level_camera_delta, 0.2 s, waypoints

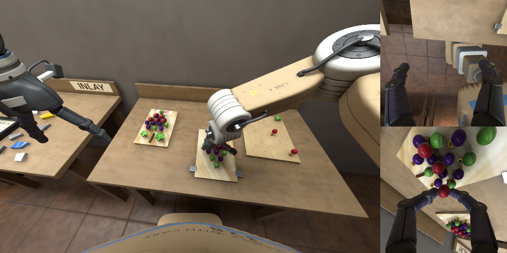R 88 460 322, 0 89 46, -70 33 -63, 17, tips 0 -17 146, 0 17 146. L -271 238 176, 0 100 0, 100 0 1, 126, tips 0 75 146, 0 -74 147. Base. Camera 558, 0 75 67, 100 0 0

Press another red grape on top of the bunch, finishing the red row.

R500517500500500500485t500523489i500467483 L500500500500500500500 B500500500
